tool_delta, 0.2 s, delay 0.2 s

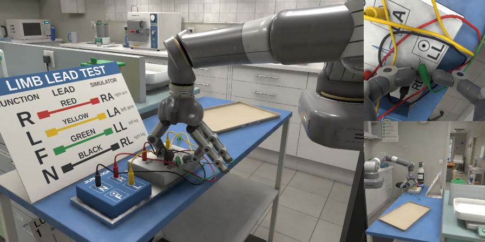R -5 355 713, -4 100 1, 96 4 -27, 22, tips 0 -24 158, 30 125 157, 0 21 160, -30 125 157. Base. Camera 409, 0 33 94, 100 -1 0

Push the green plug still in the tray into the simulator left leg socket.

R500501508500500500499t500501501i500500500m500500500r500500500 B500500500
